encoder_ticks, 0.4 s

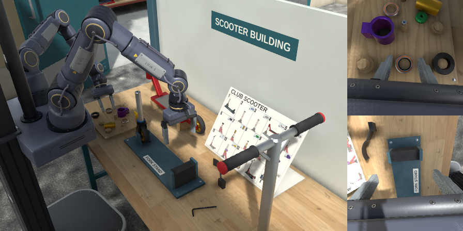R joints 48 20 -3 98 -16 48 -121, 313 -544 964, 0 0 -100, -99 17 0, 110. L joints 25 67 10 98 5 30 52, 406 130 756, -15 -57 -81, -97 25 0, 50. Torso joints 579. Base. Camera -387 -1318 1723, 55 63 -54, 73 -68 -5
2592,2278,2014,3160,1866,2589,667,110,2334,2806,2159,3159,2101,2386,2644,50,579,0,0,2048

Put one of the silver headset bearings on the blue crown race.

2592,2278,2014,3160,1866,2589,667,110,2333,2805,2159,3160,2100,2385,2642,45,579,0,0,2048
